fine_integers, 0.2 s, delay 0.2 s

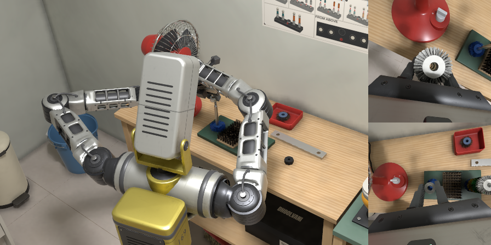R 562 89 171, 49 -5 -87, -11 -99 0, 27. L 481 255 88, 50 -1 -87, -1 -100 0, 56. Base. Camera -787 -562 1247, 68 40 -62, 42 -90 -11
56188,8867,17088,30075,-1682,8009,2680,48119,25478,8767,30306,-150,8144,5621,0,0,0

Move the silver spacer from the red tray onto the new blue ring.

57157,8802,14550,30064,-1670,8082,0,48101,25467,8809,30302,-155,8152,4621,-1,-1,2
